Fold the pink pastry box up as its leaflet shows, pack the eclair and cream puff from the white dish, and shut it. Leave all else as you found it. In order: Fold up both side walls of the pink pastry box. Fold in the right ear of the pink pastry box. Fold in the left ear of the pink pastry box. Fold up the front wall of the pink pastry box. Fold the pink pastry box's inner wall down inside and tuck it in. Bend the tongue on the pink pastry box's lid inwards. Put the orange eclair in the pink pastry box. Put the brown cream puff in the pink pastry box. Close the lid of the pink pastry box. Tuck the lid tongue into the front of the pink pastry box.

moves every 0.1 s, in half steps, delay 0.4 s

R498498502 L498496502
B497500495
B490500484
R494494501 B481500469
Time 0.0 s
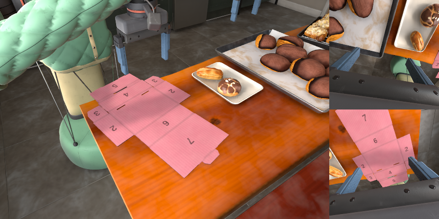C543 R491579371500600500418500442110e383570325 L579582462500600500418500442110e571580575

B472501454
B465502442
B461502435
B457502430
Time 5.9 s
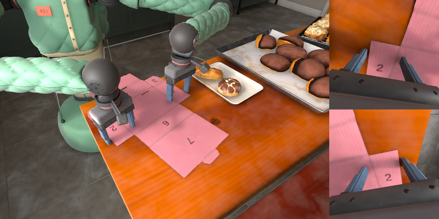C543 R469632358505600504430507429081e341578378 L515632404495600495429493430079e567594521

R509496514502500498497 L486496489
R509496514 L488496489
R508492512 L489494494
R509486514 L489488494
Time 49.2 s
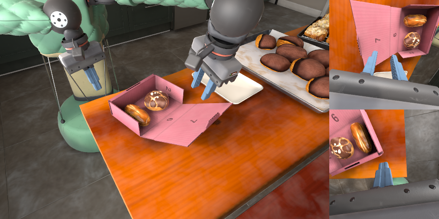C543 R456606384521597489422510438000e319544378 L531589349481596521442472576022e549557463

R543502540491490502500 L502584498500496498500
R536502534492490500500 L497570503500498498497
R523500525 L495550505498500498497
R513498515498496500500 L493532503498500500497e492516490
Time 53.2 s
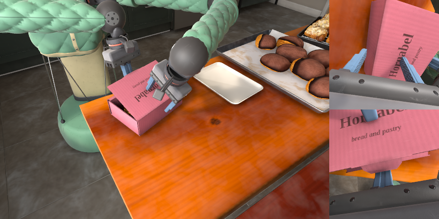C543 R471614403513598488432500426000e341544381 L497614378465588533435452559080e559570480

L498500500
hold
L498500500
R498500500498500500500 L498504502498500498500
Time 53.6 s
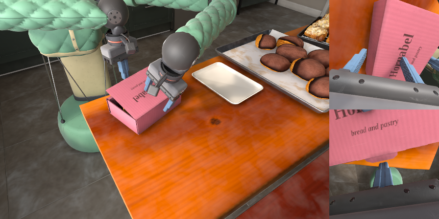C543 R469613405502600498432500426000e344545381 L496616379470591527433459562080e559570482

R498504498 L495506503
R506502493498500498500 L498504502498500498500
R513500488
R510502490 L498500502498500498500
R506504493 L498502502497500497500
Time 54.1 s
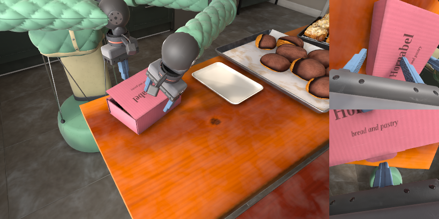C543 R469613404502600498432500426000e344545381 L496616380470592527433460562080e559571482

R500504498 L498502502497500497500
R500502500 L498502502497500495500
R500502498 L498504502
R503500497
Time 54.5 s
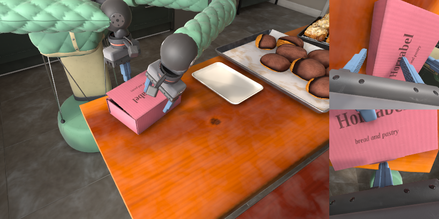C543 R471614402503600497432500426000e345546381 L496617380471592526432461562080e560571482

R506500493 L498506502
R506500493
hold
R500496502 L495502503
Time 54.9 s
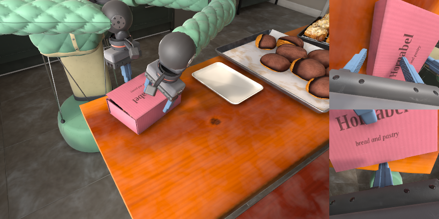C543 R471615402503600497432500426000e346546381 L496617380473593525432463563080e560570482

R492492509 L495502505
R483490515 L492506507
R475486521 L495512505
R475482523 L497516503498500498500
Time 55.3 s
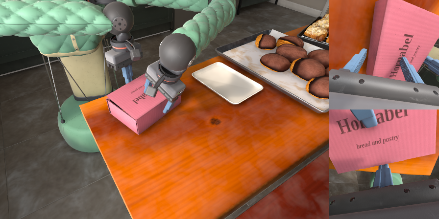C543 R472616401503600498432500426000e346547381 L496618380473593526432462563080e560571482

R485486515
L498512502
R498498502
hold
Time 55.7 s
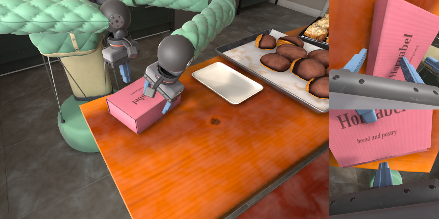C543 R468614404503600497432500426000e343545381 L495619380473593526432463563080e560571482

R496494501500500500514 L498508502497500495507
R487478503500500500512e498490502 L500492502
R477458503500500500540 L500470500495500495515
R463434492498500500539 L503440497493500494500
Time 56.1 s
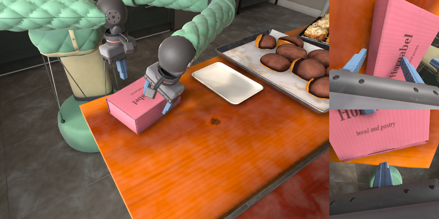C543 R467613405503600497432500426000e342545381 L495619380472592526432462563081e560572482

R455422482498500498540 L508420493492500490518e496472491
R457424481498500498540 L513414486487500485500e494466489
R465442484500500500540 L516420483485500483511e493470486
R476458487500500500530 L516432483487500485500e493476486
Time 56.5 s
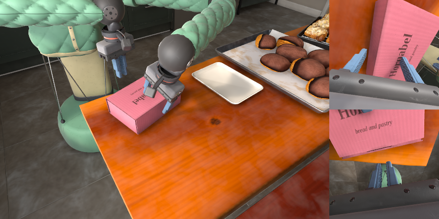C543 R464607405503600497432500426012e337539381 L495616380473593525431464563080e560570482

R486468491 L514442484488500487500
R490484498 L510456490490500490500
R494494501 L505470495493500492500
hold
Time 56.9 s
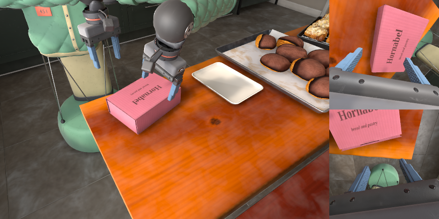C543 R456593401504600496432500426090e329534381 L498599377483597516428477566099e559562482

hold
L498496502
hold
hold
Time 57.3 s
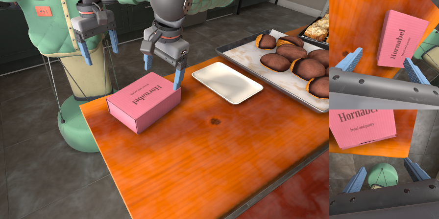C543 R454590400504600496432500426090e328533381 L501591374490599510427486567099e559560481

hold
hold
hold
hold
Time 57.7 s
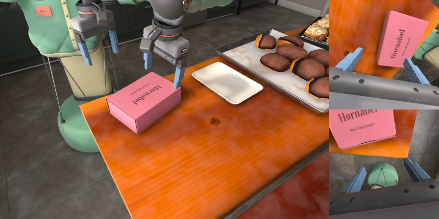C543 R454590400504600496432500426090e327533381 L501591374490599510427486567099e559560481

hold
hold
hold
hold
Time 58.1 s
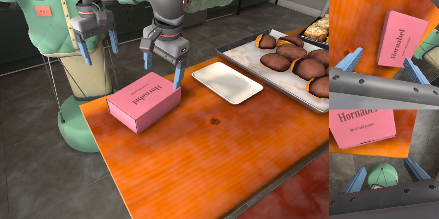C543 R454590400504600496432500426090e327533381 L501591374490599510427486567099e559560481

hold
hold
hold
hold
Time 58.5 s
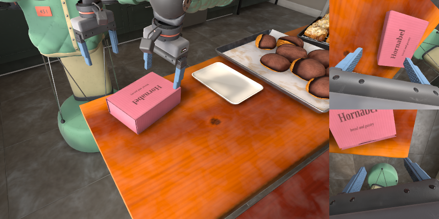C543 R454590400504600496432500426090e327533381 L501591374490599510427486567099e559560481

done
